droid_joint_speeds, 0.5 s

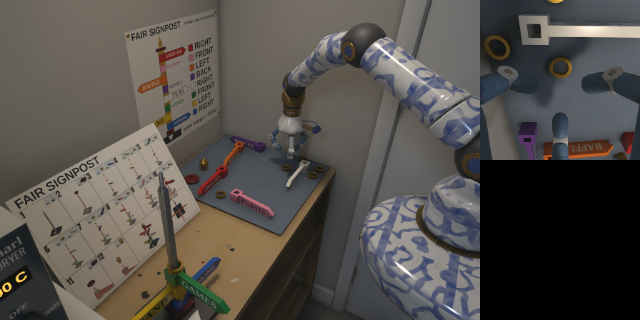R joints 25 63 -10 68 12 50 -98, 563 -299 79, 0 0 -100, 50 87 0, 47, tips 0 -31 133, 28 16 132, -28 16 132. Torso joints 571. Base. Camera 167 670 715, 44 -72 -54, -85 -52 1

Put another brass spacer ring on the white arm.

[0.02, 0.20, 0.03, -0.09, 0.00, -0.11, 0.01, 0.66, 0.000, 0.000, 0.000, 0.000, 0.000, 0.000, 0.000, 0.000, 0.000, 0.000, 0.000, 0.000, 0.000]
